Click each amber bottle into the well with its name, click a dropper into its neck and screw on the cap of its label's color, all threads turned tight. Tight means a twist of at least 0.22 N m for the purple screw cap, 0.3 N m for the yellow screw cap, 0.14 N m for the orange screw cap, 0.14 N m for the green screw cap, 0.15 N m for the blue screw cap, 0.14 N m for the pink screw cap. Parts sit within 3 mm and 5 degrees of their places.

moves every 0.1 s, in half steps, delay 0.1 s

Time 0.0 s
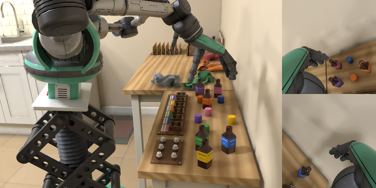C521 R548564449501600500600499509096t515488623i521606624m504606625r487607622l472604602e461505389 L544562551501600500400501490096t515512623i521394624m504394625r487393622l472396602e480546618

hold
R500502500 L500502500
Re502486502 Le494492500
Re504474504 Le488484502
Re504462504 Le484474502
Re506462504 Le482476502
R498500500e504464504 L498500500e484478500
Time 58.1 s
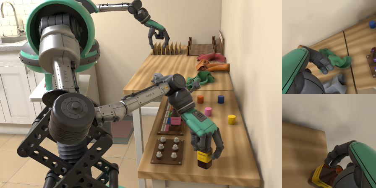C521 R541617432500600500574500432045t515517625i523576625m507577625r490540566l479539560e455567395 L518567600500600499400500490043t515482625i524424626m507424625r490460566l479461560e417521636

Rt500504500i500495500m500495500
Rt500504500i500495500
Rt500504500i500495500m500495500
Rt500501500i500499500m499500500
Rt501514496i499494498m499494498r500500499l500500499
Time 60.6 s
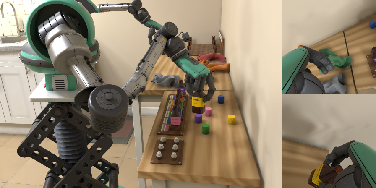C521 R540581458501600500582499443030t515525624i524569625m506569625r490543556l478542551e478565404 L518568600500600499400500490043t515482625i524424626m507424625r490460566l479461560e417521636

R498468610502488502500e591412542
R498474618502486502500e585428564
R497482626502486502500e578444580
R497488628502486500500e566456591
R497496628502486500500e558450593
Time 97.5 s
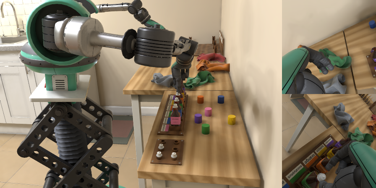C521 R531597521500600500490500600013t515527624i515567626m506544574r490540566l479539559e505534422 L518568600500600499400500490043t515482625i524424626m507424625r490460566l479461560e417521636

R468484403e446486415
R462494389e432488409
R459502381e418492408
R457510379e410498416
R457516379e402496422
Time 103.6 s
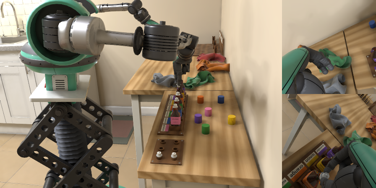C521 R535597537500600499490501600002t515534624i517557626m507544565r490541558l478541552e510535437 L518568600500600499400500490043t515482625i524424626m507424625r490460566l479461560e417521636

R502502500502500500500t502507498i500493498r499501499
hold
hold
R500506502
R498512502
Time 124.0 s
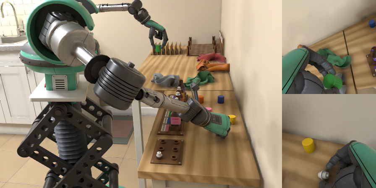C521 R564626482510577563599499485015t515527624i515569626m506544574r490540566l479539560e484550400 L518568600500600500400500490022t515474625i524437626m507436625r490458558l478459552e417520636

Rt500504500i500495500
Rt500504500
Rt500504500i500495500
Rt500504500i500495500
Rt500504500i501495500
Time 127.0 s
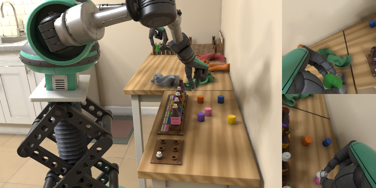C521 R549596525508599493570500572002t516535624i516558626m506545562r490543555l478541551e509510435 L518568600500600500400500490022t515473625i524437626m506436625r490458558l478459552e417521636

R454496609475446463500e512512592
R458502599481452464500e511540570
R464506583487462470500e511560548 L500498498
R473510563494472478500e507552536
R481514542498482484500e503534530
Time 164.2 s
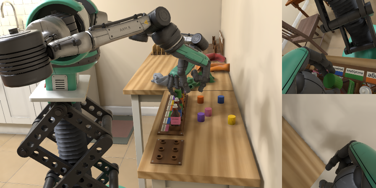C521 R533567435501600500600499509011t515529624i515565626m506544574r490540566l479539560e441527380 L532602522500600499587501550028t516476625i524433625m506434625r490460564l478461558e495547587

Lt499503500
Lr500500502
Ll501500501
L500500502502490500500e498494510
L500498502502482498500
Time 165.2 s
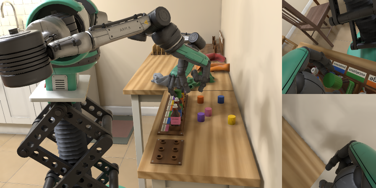C521 R533567435500600500600500509011t515529624i515565626m506544574r490540566l479539560e441527380 L532602523500600501572499569038t515480625i524427625m506427625r490460566l479461559e492548593

L498496502498392500500
L498498502498388498500
L498500500498390498500
L498498498500394500500
L498498496500400500500e465508531
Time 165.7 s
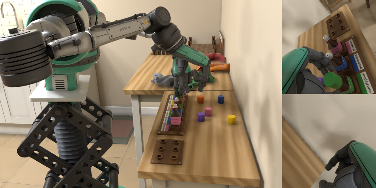C521 R533567435500600500600500509011t515529624i515565626m506544574r490540566l479539560e441527380 L532602523500600501491499600038t515480625i524427625m506427625r490460566l479461559e480547612

L498498496500400498500e464550509
L498500498500394498500e472570491
L500500500500388498500
L504500500502388498500t500497499m500501500
L504500498502392498500t500493499i500504500m500505500
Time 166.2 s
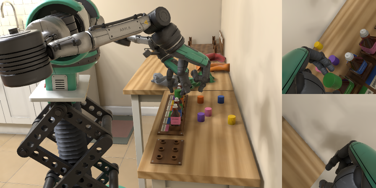C521 R533567435500600500600500509011t515529624i515565626m506544574r490540566l479539560e441527380 L532602523499600500416499555038t515480625i524427625m506427625r490460566l479461559e473557613

L502502498502400498500t500494500
L500502500502416498500i500504500m500505500
L500502500504436500500t500497500i500504500m500505500
L500502500504460500500t500502500i500504500m500505500e517510462
Li500504500m500505500
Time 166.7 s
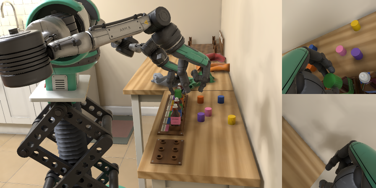C521 R533567435501600500600499509011t515529624i515565626m506544574r490540566l479539560e441527380 L532602523500600499402500480026t515474625i524432625m506433625r490460566l479461559e478567599

Li500504500m500501500
L500502500500502502500i500504500
Li500505500
L498500500500502500500t500496499i499500499m500503499r500500499
L498500500502514500500l500500499
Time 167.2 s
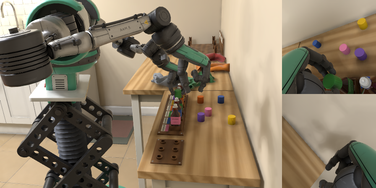C521 R533567435500600500600500509011t515529624i515565626m506544574r490540566l479539560e441527380 L533602523500600499404500473025t515476625i524437626m506435626r490460566l479461559e479567597

L498500500500532500500r500500498
L500500500500552500500t500498500i500501500l500500498
L498500500500568500500
L498500500500578500500r500499499
L498500500498582500500e479462554
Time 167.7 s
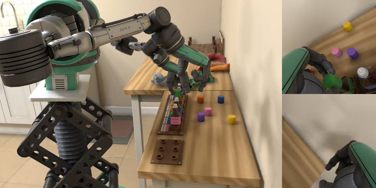C521 R533567435501600500600499509011t515529624i515565626m506544574r490540566l479539560e441527380 L533602523500600501400500505024t516474624i524435625m506436625r490460564l479461557e477564604

L498500500498582500500
L498500500498582502500
L498500500498582502500
L498500500498584500500
L500500500498584500500
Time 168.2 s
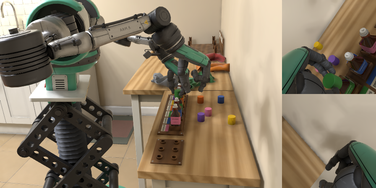C521 R533567435501600500600499509011t515529624i515565626m506544574r490540566l479539560e441527380 L532602523500600501427499569024t516474624i524435625m506436625r490459563l479461557e474555614

L500500502498584502500
L500500500498582502500
L498500500498582500500
L498500500500584500500t498498500
L498500502500584500500
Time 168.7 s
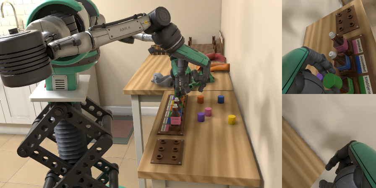C521 R533567435501600500600499509011t515529624i515565626m506544574r490540566l479539560e441527380 L532602523500600500490500600024t516474624i524435625m506436625r490459563l479461557e478553610

L500500502500584500500
L500500500500582500500
L500500500500582500500e545488435
L500500502500580500500
L500500502500570500500
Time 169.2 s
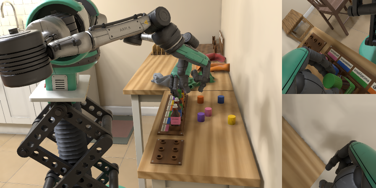C521 R533567435501600500600499509011t515529624i515565626m506544574r490540566l479539560e441527380 L532602523500600500558500581024t515475625i524436625m506436625r490459563l479461557e488553597

L500500500502558500500m500502500
L500500500502536500500t500499500m500501500
L500500500500518500500t500501500i500499500m500499500
L500500502
Lt500502500i500498500m500498500
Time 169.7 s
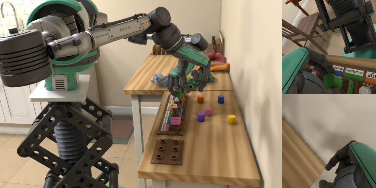C521 R533567435500600500600500509011t515529624i515565626m506544574r490540566l479539560e441527380 L532603523500600500586500550024t515475625i524435625m506436626r490459563l479461557e494550587

Lt500503500i500497500m500497500
Lt500504500i500496500m500496500
Lt500504500i500494500m500493500r500500501l500500501
Lt500502500r500500502l500500502
hold
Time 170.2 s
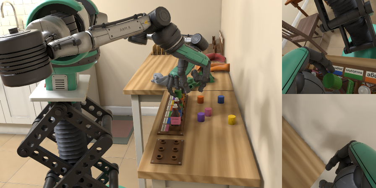C521 R533567435501600500600500509011t515529624i515565626m506544574r490540566l479539560e441527380 L532603523500600500587500550035t515479625i524429625m506429626r490459564l479461557e494550587

L500498500500496500500
L500498500502478500500r500501501
L500496500502456500500e485502536
L500496500500432500500
L500496502500414500500
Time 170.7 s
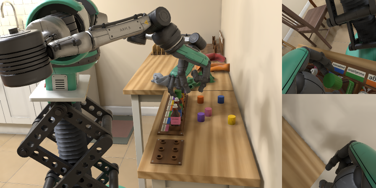C521 R533567435500600500600500509011t515529624i515565626m506544574r490540566l479539560e441527380 L532602523500600501575499566038t515480625i524428625m506427626r490460566l478461559e492551590

L500498502500400500500
L500496502500392498500e444502583
L498498500498390498500
L498498500498390498500
L498500498498392500500e453508545
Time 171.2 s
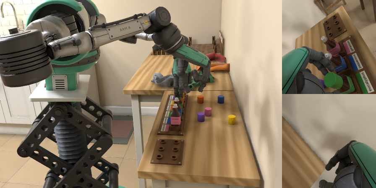C521 R533567435500600500600500509011t515529624i515565626m506544574r490540566l479539560e441527380 L532602523500600501497499600038t515480625i524428625m506427626r490460566l478461559e481552608

L498498498500392498500
L498500498500394498500e474528509
L500498498500394498500
L502500498500392498500
L502500498502390498500t500495499i500503500m500504499
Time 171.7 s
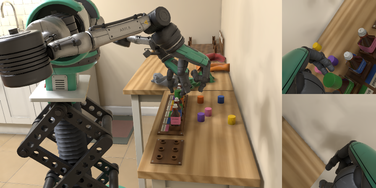C521 R533567435500600500600500509011t515529624i515565626m506544574r490540566l479539560e441527380 L532602523499600500419499558038t515480625i524428625m506427626r490460566l478461559e473557614

L502502498502394498500t500493499i500505500m500506499
L502502498502402498500t500494500e529538429
L502502500502422498500t500496500i500505500m500505500
L500500500504442500500t500502500i500505500m500504500
R500500500 L500502502504468500500i500505500m500504500
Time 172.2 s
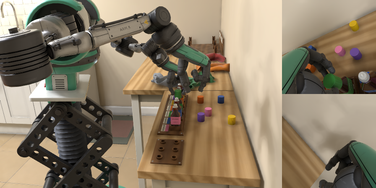C521 R533567435501600500600500509011t515529624i515565626m506544574r490540566l479539560e441526380 L532602523500600499402500482025t514474624i524434625m506434625r490460566l478461559e477566600

Li500505500m500502500
Lt501497500i500501500m500501500
L498500500r500499498l501500499
L498500500500502500500
L500500500500506500500i499500499
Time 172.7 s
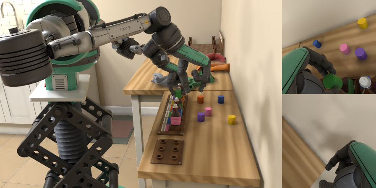C521 R533567435500600500600500509011t515529624i515565626m506544574r490540566l479539560e441526380 L532602523500600500404500473024t515475624i524436626m506435625r490460565l479461559e479568596

L500500500500520500500r500500499l500500499
L500500500500536500500
L500500500500556500500r500500499
L500500500500570502500
L500500500498580502500t498498499e479462558
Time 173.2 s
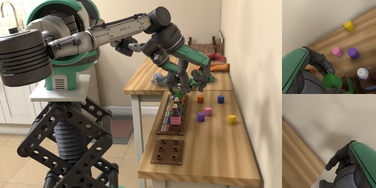C521 R533567435501600500600499509011t515529624i515565626m506544574r490540566l479539560e441526380 L533602523500600501400500502024t516474625i523435625m506435625r490460564l479461557e477566601

L500500500498582500500
L498500500498582500500
L498500502498582500500
L500500502498584500500
L500500500498584500500
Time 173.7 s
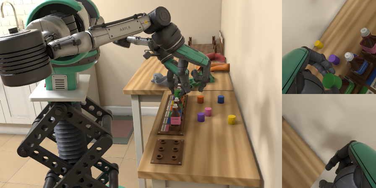C521 R533567435501600500600499509011t515529624i515565626m506544574r490540566l479539560e441527380 L532603523500600501425499566024t515474624i523435625m506435625r490459563l479461557e473557613

L500500500498584502500
L500500500498582502500
L500500500498584502500
L500500500498584500500
L500500500498584500500
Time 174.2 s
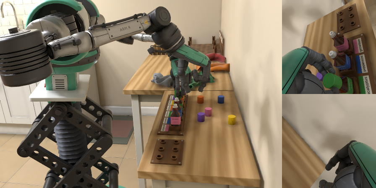C521 R533567435501600500600499509011t515529624i515565626m506544574r490540566l479539560e441527380 L532603523500600501488499599024t515474624i523435625m506435625r490459563l479461557e477553611

L500500500500582500500
L500500500500582500500
L500500500500584500500
L500500500500582500500e547486435
L500500500502578500500
